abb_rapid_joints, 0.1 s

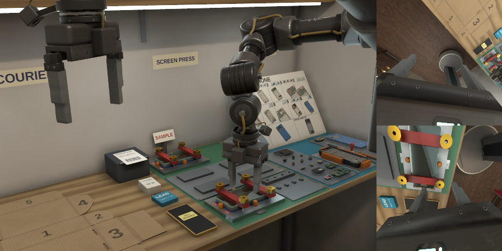R joints 86 10 -113 109 -70 -11 108, 418 -83 943, 0 -1 -100, -99 17 -1, 60. L joints 137 38 -133 99 -75 33 141, 517 366 1258, 0 0 -100, 0 -100 0, 110. Torso joints 864. Base. Camera 133 802 1391, 43 -85 -29, -90 -44 -3
T_ROB_R: MoveAbsJ [86.3,9.7,-112.5,109.0,-69.6,-11.1,107.7], vmax, fine, tool0;
T_ROB_R: g_MoveTo 59.8;
T_ROB_L: MoveAbsJ [137.3,38.3,-133.0,98.9,-75.0,33.4,141.1], vmax, fine, tool0;
T_ROB_L: g_MoveTo 110.0;
Set_torso [864.3];
Set_base [0.0,0.0,0.0];

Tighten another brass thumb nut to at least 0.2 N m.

T_ROB_R: MoveAbsJ [91.5,16.0,-111.5,116.8,-70.8,-8.0,108.8], vmax, fine, tool0;
T_ROB_L: MoveAbsJ [137.2,38.1,-132.8,99.0,-74.9,33.3,141.5], vmax, fine, tool0;
